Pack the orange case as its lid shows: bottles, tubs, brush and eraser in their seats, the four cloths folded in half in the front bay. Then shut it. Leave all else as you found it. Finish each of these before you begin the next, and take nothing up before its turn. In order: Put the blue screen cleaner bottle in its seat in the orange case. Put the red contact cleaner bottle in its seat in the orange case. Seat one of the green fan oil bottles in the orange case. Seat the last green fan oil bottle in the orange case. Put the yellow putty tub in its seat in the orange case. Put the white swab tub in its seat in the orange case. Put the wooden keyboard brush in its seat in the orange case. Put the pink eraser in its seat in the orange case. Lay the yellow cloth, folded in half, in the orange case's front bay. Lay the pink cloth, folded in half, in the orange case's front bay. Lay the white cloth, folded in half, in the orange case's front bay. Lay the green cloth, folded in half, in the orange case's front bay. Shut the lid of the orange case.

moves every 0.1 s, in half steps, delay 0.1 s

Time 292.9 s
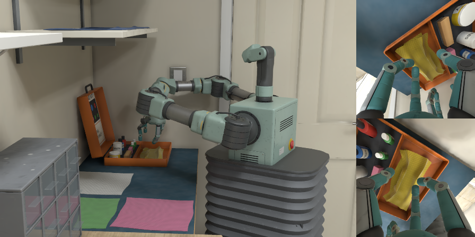C512 R476629786488598516599513491038t500442647i510506646m490506647e553571785 L472629747488598515401486510038t500558647i510494647m490494646e473571667

R536504421494522497500 L503504425495522495500
R538504411493526495500 L503506417495526495500
R541506408493526495500 L503506413495526495500
R541506406492528497500 L505506414492528497500
R542506404492526497500 L505506414492528497500
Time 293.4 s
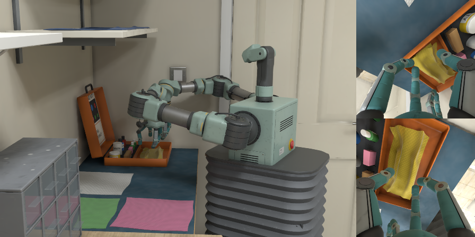C512 R483630771493599514596510475038t500442647i510506646m490506647e554571785 L472630733493599513404489525038t500558647i510494647m490494646e468571656

R543506404492528497500e485520493 L505506416492528497500
R543506404492526497500 L505506418492528497500
R542506404492528497500 L505506418492528497500
R542506402492528497500 L506506420492528497500
R542504402492528499500 L508506420492528497500
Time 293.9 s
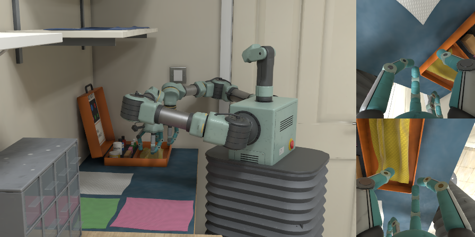C512 R492632749497599510589507455038t500442647i510506646m490506647e551574784 L473632714497600509411493546038t500558647i510494647m490494646e462570640

R542506402492528499500 L508506420492528497500
R542506402490528498500 L508506420492528499500
R540506400490528498500 L508506422492528499500
R540506401490526498500 L509506424492528499500
R538506403492526501500 L509506428492526499500
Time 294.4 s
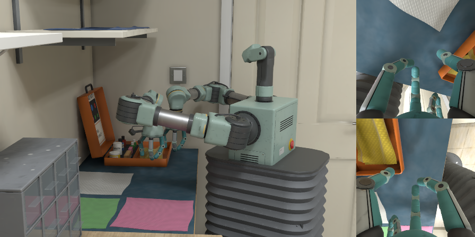C512 R499633731499600505579503439038t500442647i510506646m490506647e547578781 L474634699499600505421497561038t500558647i510494647m490494646e461570629

R534506411492524501500 L510504433494524499500
R529504428494520501500 L508502446494520501500
R522502447496514499500 L507502461496514501500
R513500470 L504500478
R509498485498504500500 L504498491498504500500
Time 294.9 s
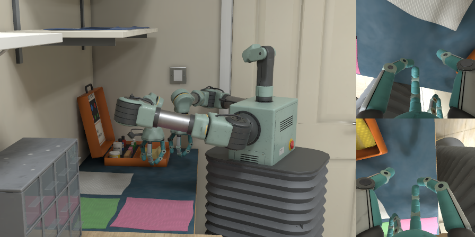C512 R505635715500600501569501428038t500442647i510506646m490506647e539584774 L475635687500600501431499573038t500558647i510494647m490494646e460569619

R505498497
hold
hold
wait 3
R502498502 L504498503
hold
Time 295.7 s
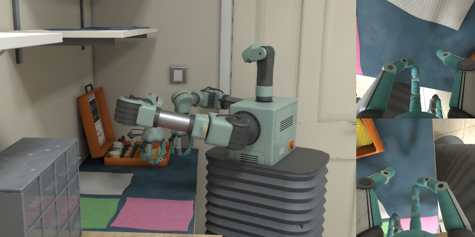C512 R505635714500600500569500427038t500442647i510506646m490506647e539584774 L475635687500600500432500573038t500558647i510494647m490494646e460569619

hold
hold
hold
hold
B500501506
B499504517
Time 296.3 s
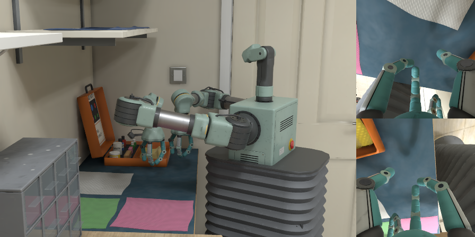C512 R505635714500600500569500428038t500442647i510506646m490506647e540584774 L475635687500600500432500573038t500558647i510494647m490494646e460569619

B499506530
B499509542
B498511553
B497513562
B497514569
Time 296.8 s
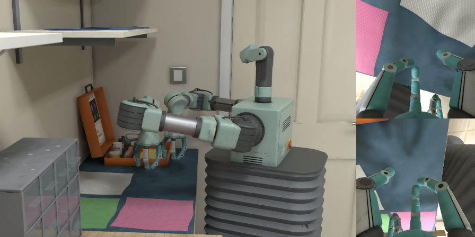C512 R496635698500600500579500438038t500442647i510506646m490506647e525584764 L471635667500600500422500562038t500558647i510494647m490494646e465569601

L504496499 B497515574
B496515578
B496516579
B497516578
B497515575
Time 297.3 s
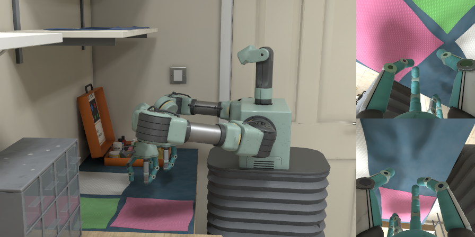C512 R488635663500600500593500462038t500442647i510506646m490506647e497584736 L472635627500600500408500538038t500558647i510494647m490494646e484569562

R502498502 L502498502 B497514570
B497513562
B498511553
B498509543
B499506532
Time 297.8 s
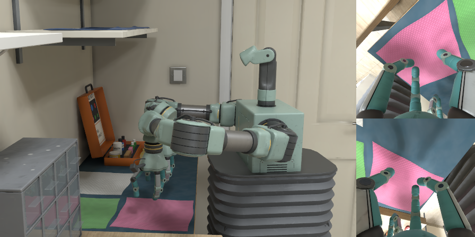C512 R488635634500600500599500485038t500442647i510506646m490506647e480584705 L481635594500600500401500516038t500558647i510494647m490494646e509569533

B499504519
hold
hold
R502502502 L502502502 B500500500
R502506500 L502506500
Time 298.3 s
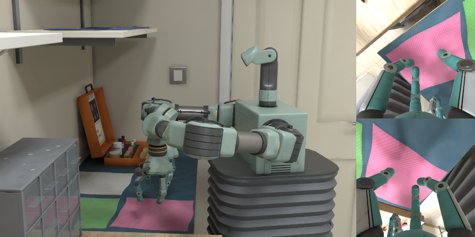C512 R489635628500600500599500489038t500442647i510506646m490506647e476584696 L484635589500600500401500511038t500558647i510494647m490494646e517569527

R504514499 L504514499
R504522499 L504522499
R504528501 L504528501
R504532503 L504532503
R504534503500502500500 L504532503
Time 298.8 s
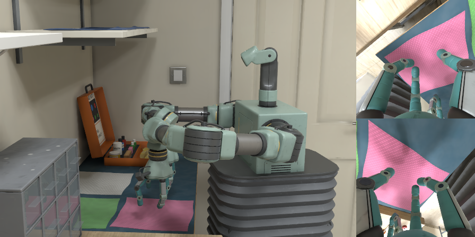C512 R489639627500600500599500490038t500442647i510506646m490506647e476587696 L484639588500600500401500511038t500558647i510494647m490494646e517571526

R504534501 L504534501
R504534501 L504534501
R504534499 L504534501
R504532501 L504532501
R504528501 L504528501
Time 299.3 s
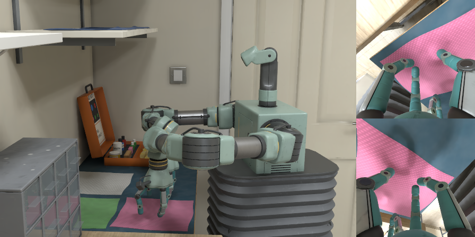C512 R489647627500600500599500489038t500442647i510506646m490506647e476592696 L485647588500600500401500511038t500558647i510494647m490494646e516576526

R504522501 L504522501
R504516501 L504516501
hold
R502504502
R502500502 L502500502
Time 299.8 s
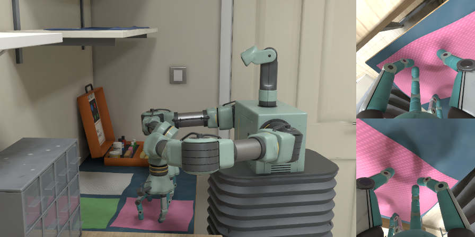C512 R490651627500600500599500489038t500442647i510506646m490506647e476595696 L485651588500600500401500511038t500558647i510494647m490494646e515579526

hold
L502498502
hold
L502498502
R502502500 L502502500
R502504500 L502504500
R502506502 L502506500
R502506502 L502506502
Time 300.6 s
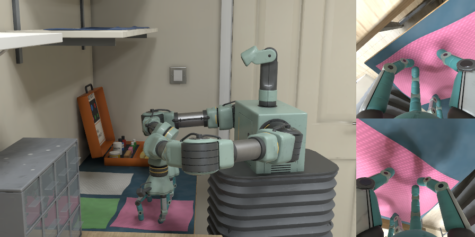C512 R490652627500600500599500489038t500442647i510506646m490506647e477596696 L485652588500600500401500511038t500558647i510494647m490494646e515579526

R502506502 L502506502
R502506500 L502506502
R502506500 L502504502
R502506500 L502504502
R502506502 L502506502
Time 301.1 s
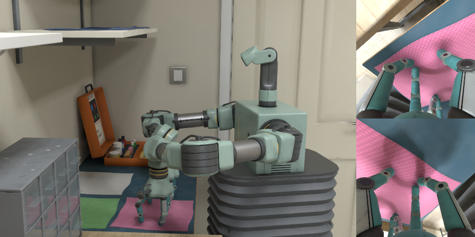C512 R490653627500600500599500489038t500442647i510506646m490506647e477597696 L485653588500600500401500511038t500558647i510494647m490494646e515581526

R502508502 L502506502
L502506502500502500500
R500506502
hold
L502506500500500500500
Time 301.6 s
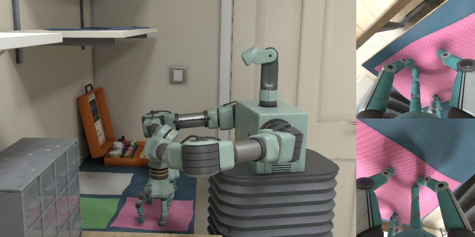C512 R490654627500600500599500489038t500442647i511505646m490505646e477597696 L485654588500600500401500512038t500558647i511494646m490494646e515581526

hold
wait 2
Rt500522500
hold
Rt500521499
R504506503t500515499
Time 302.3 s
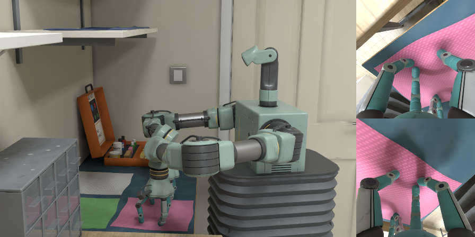C512 R489653627499600500599501489030t500456648i511507646m490506646e477597696 L485654588500600500401500512038t500558647i511494646m490495646e515581526

hold
hold
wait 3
Lt500479500i495502499m505502499
Lt500487503
Lt500485502
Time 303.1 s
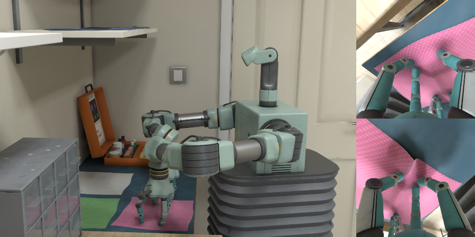C512 R489653627499600500599501489025t500463648i511507646m490506646e477597696 L485654588500600500401500512035t500554647i510495646m490495646e515581526

Lt500485501
Lt500483500
L508508501t500482500
Lt500481499
Lt500481498
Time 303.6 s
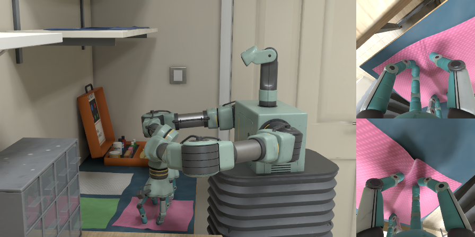C512 R489653627499600500599501489025t500463648i510507646m490507647e477597696 L484653588497600501401497512021t500540650i507496646m493496646e515581526

Lt500480497
Lt500480496
Lt500480496
Lt500481495
Lt500481495
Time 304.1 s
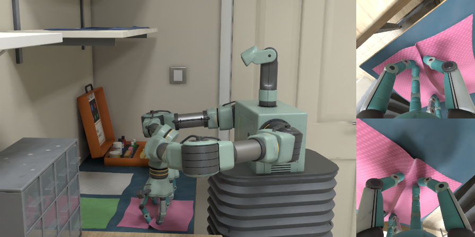C512 R489653627499600500599501489025t500463648i510507646m490507647e477597696 L484653588497600501401497512012t500525649i507496646m493496646e515581526

Lt500482494
Lt500483494
Rt500515499i495496499m505496499 Lt500484494
Rt500513501
Rt500514500
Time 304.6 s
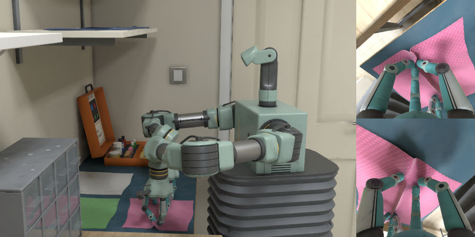C512 R489653627499600500599501489024t500464648i510507646m490506647e477597696 L484654588498600500401498512003t500511646i507494646m494494646e515581526

R510508502501500496500t500516498 Li498503499
Rt500518496
Rt500519496
Rt500518495
Rt500518495
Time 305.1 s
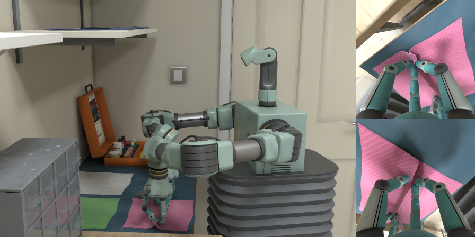C512 R489653627498600500599502488009t500478648i507504646m493503646e477597696 L484654588499600500401499512003t500510647i507494646m494493646e515581526

Rt500517494
Rt500517494
Rt500515494
hold
hold
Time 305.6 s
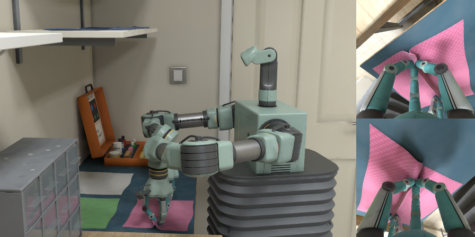C512 R489654627499600500599501488001t500489646i506505646m494504646e477597696 L484654588499600500401499512003t500509647i507494646m494493646e515581526

hold
R508504501 L509504497
R508500501 L509502497
R508496501 L509496497
R508490501 L508492499
R506486501 L506486499
R504480501 L504482501
R504478501 L502478500
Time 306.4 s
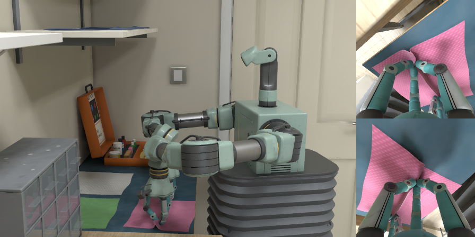C512 R490653627500600500599500488002t500492646i507507647m493507647e477596696 L485653588500600500401500512003t500508646i508493647m494492646e515580526

R504478503 L504478501498500498500
R504480503500500498500 L504478501m501505499
R502480502 L504478501
R502478502 L502478502
R502478502 L502478502
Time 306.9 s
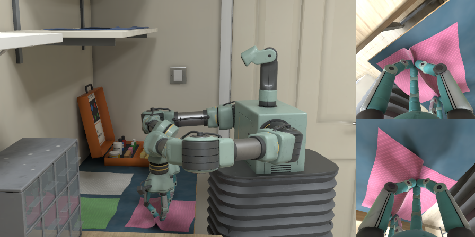C512 R490648627501600500599499488002t500493646i507508647m493507647e476593696 L486649588501600500401501512004t500508646i508492647m494491647e516577526

R504478503 L502480500
R504482503 L504482501
R504484503 L504484501
L504486503
R502492500
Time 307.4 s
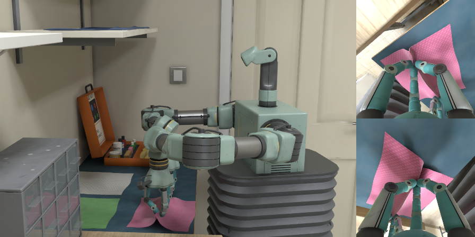C512 R490645628501600500599499488000t500496644i507507647m492507647e476591696 L486645588501600500401501512004t500507646i508492647m493491647e516575526

L502494502
hold
hold
hold
hold
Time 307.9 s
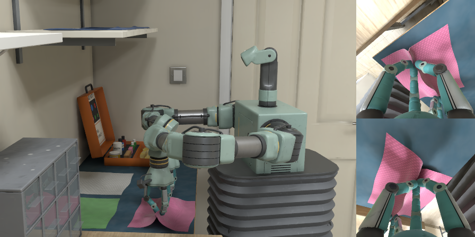C512 R490644627501600500599499488000t500497643i507507647m492506647e476591696 L486645588501600500401501512004t500507646i508492647m493491647e516575526

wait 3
R502494502 L502494500
R502488502 L502488500
R504476503 L502476500
R504468503 L502468502
R504462503 L504460503
R504458501 L504458503
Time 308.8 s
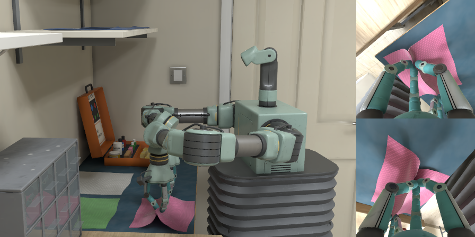C512 R490641628501600500599499488000t500497643i507507647m492506647e476589696 L486641588501600500401501512004t500507646i508492647m493491647e516573526

R502456500 L504456503
R502462500 L502462502
R502474502
L502486502
hold
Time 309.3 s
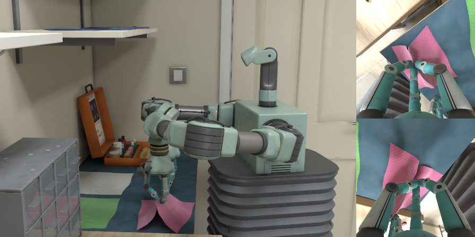C512 R490634627501600500599499489000t500497643i507507647m492506647e476584695 L486634588501600500401501512004t500507646i507492647m493491647e517569526

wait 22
Rt500497502i503499500m498500499
Rt500490500
Rt500488502
Rt500486503
Rt500482504
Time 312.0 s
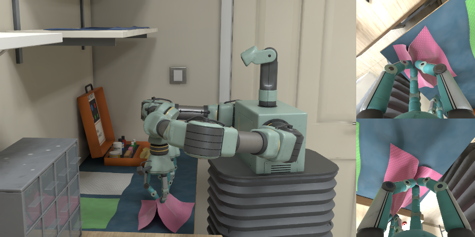C512 R490634628501600500599499488006t500489644i510506647m490506646e476583696 L486634588501600500401501512004t500507646i507492647m493491647e517568526

Rt500483503
Rt500484502
Rt500483501
Rt500484500
Rt500484499
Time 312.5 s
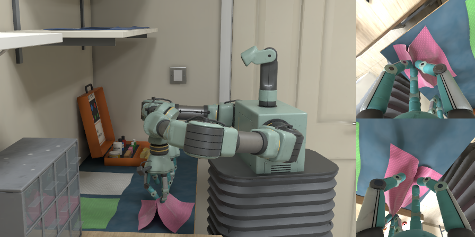C512 R490634628501600500599499488025t500461649i510506647m490506646e476583696 L486634588501600500401501512004t500507646i507492647m493491647e517568526

Rt500485498
Rt500488498
hold
hold
hold
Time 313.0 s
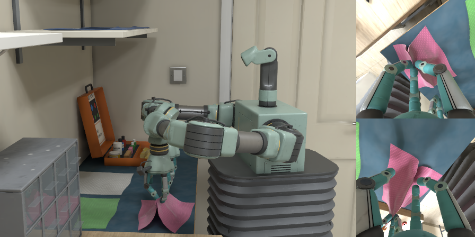C512 R490634628501600500599499488038t500442647i510506647m490506646e476583696 L486634588501600500401501512004t500507646i507491647m493491647e517568526

R506502501
R510506500
R519512495
R523518494500502502500
R528524493
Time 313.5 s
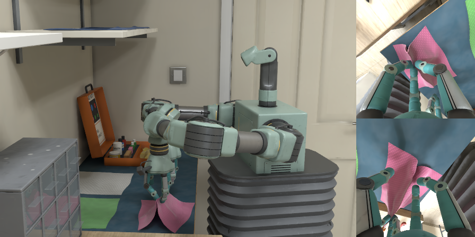C512 R492636627501600500599499488038t500442647i510506647m490506646e476585694 L486634588501600500401501512004t500507646i507491647m493491647e517568526

R530528491
R528534493500502500500
R521538494500502500500
R515542497500504500500
R509542497
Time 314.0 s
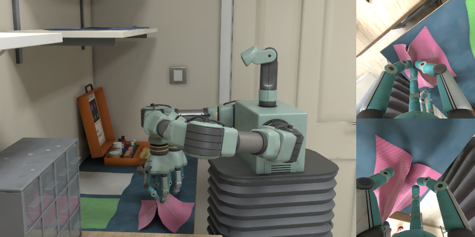C512 R497642625500600500599500487038t500442647i510506647m490506646e476589692 L486634588501600500401501512004t500507646i507491647m493491647e517568526

R506542499
R506538499
R504530499
R504520501500502502500
R502512500
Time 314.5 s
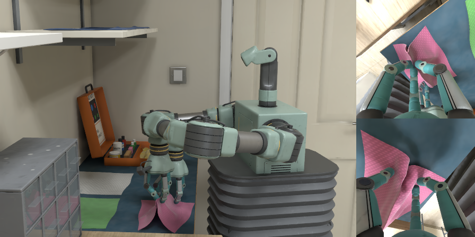C512 R498650625500600500599500486038t500442647i510506647m490506646e476595691 L486634588501600500401501512004t500507646i507491647m493491647e517568526

hold
hold
hold
hold
Rt500521500i495497499m504497499
Rt500513503
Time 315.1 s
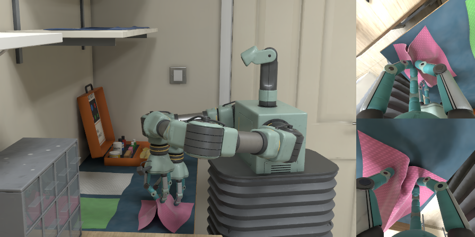C512 R498652624499600500599501485038t500442647i510506647m490506646e477597691 L486634588501600500401501512004t500507646i507491647m493491647e517568526

Rt500514502
Rt500513501i498499499
Rt500516500
Rt500516499
Rt500516498
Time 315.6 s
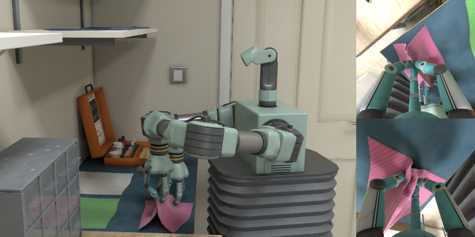C512 R498652624499600500599501485015t500469649i507503646m493503646e477597691 L486634588501600500401501512004t500507646i507491647m493491647e517568526

Rt500516497
Rt500516496
Rt500516495
Rt500516495
hold
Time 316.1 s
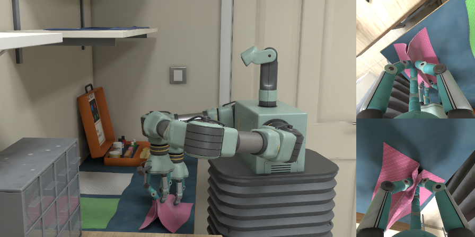C512 R498652624499600500599501485003t500488646i507505646m493505646e477597691 L486634588501600500401501512004t500507646i507491647m493491647e517568526

hold
hold
hold
hold
hold
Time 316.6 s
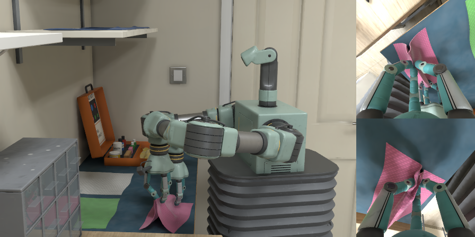C512 R498652624499600500599501485003t500491647i506507647m493507646e477597691 L486634588501600500401501512004t500507646i507491647m493491647e517568526

hold
hold
hold
hold
hold
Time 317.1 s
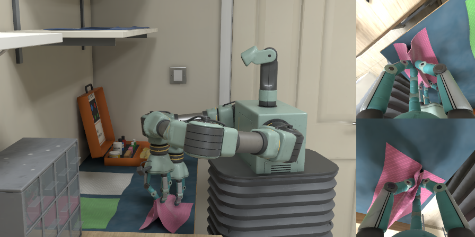C512 R498652624499600500599501485003t500491647i506508647m493507646e477597691 L486634588501600500401501512004t500507646i507491647m493491647e517568526

hold
hold
hold
hold
hold
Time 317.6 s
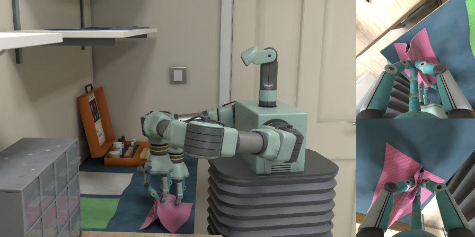C512 R498652624499600500599501485003t500491647i506508647m493507646e477597691 L486634588501600500401501512004t500507646i507491647m493491647e517568526

hold
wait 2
R500494502
R497488504
R493480503 L502494502
R491474505
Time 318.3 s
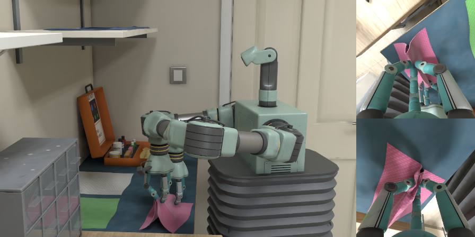C512 R497651625499600500599501485003t500491647i506508647m493507646e477596691 L486634588501600500401501512004t500507646i507491647m493491647e517568526

R487468504500498500500 L502492502
R485464505 L502490502
R483462505
R483462505 L504490501
R485462505 L504488501
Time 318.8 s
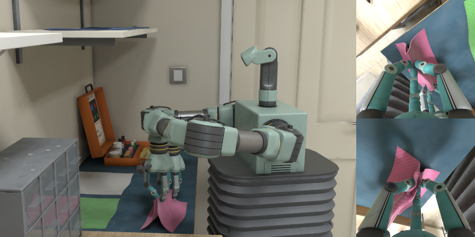C512 R494645625500600500599501486003t500491647i506508647m493507647e476592692 L486633588501600500401501512004t500507646i507491647m493491647e517568526

R487462506500498498500 L504484501
R489460504 L504480503
R493460503 L504476503
R498458502 L504470503
R500458502 L504466503
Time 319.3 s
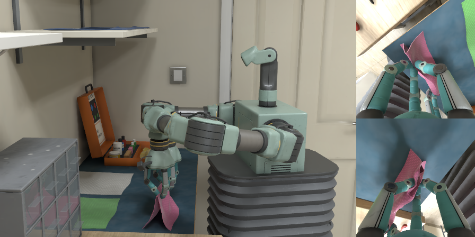C512 R491637626500600500599500487003t500491647i507508647m493507647e476586693 L486630588501600500401501512004t500507646i507491647m493491647e518566526

R502458502 L504462503
R502458502500498500500 L504462501
R502458500 L504462501
R502458500 L504460503500500502500
R502458502 L506460503
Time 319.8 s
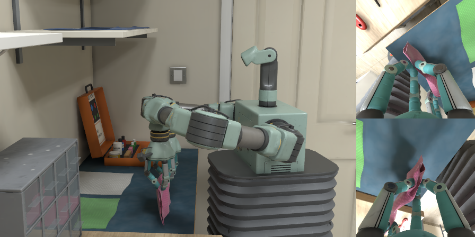C512 R491628626500600500599500488003t500491647i507508647m493507647e477579693 L486622588501600500401501512004t500507646i507491647m493491647e520561526

R502458502 L506462503
R502458502 L504464503
R502462502498498500500 L504466503
R502468502 L504472501
R502478502 L504478501
